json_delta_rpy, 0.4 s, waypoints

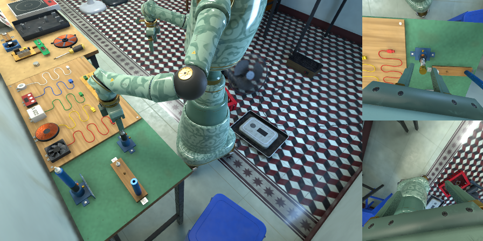R 355 -208 873, 0 0 -100, 0 -100 0, 110. L 374 475 954, -1 0 -100, -56 83 0, 44. Base. Camera 88 982 1625, 5 -62 -78, -100 -8 0

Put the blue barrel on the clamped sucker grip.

{"right": {"position": {"x": -0.1, "y": 0.0, "z": 0.0}}, "left": {"position": {"x": -0.9, "y": 3.2, "z": 16.4}, "rotation": {"roll": 0.0, "pitch": 0.0, "yaw": 1.5}}, "base": {"forward": 0.0, "left": -0.1, "turn_left": 0.0}}
